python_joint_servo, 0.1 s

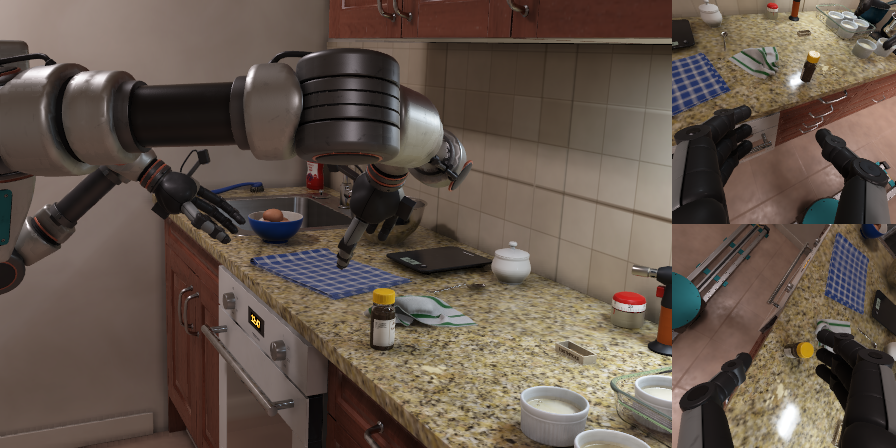R joints 101 56 -115 90 -53 48 172, 614 -229 214, 20 57 -80, 87 28 41, 75, tips 0 -47 145, 23 45 147, 0 45 147, -23 45 147. L joints 22 18 -15 120 -138 81 -96, 555 71 179, 57 -56 -60, -67 -74 5, 74, tips 0 47 145, 23 -45 147, 0 -45 147, -23 -45 147. Torso joints 815. Camera -191 -1120 511, 63 74 -22, 77 -64 3
right.servo_j([1.767, 0.974, -2.013, 1.563, -0.921, 0.843, 3.001])
right.gripper.move(0.075)
right.move_thumb(0.000, -0.047, 0.145)
right.move_index(0.023, 0.045, 0.147)
right.move_middle(0.000, 0.045, 0.147)
right.move_ring(-0.023, 0.045, 0.147)
left.servo_j([0.383, 0.320, -0.269, 2.094, -2.406, 1.415, -1.680])
left.gripper.move(0.074)
left.move_thumb(0.000, 0.047, 0.145)
left.move_index(0.023, -0.045, 0.147)
left.move_middle(0.000, -0.045, 0.147)
left.move_ring(-0.023, -0.045, 0.147)
torso.move(0.815)

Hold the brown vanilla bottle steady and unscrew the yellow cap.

right.servo_j([1.789, 0.837, -2.049, 1.455, -0.979, 0.903, 2.989])
right.move_thumb(0.000, -0.046, 0.145)
right.move_index(0.023, 0.046, 0.147)
right.move_middle(0.000, 0.046, 0.147)
right.move_ring(-0.023, 0.046, 0.147)
left.servo_j([0.471, 0.252, -0.379, 1.985, -2.486, 1.433, -1.684])
left.move_thumb(0.000, 0.047, 0.146)
left.move_index(0.023, -0.046, 0.147)
left.move_middle(0.000, -0.046, 0.147)
left.move_ring(-0.023, -0.046, 0.147)
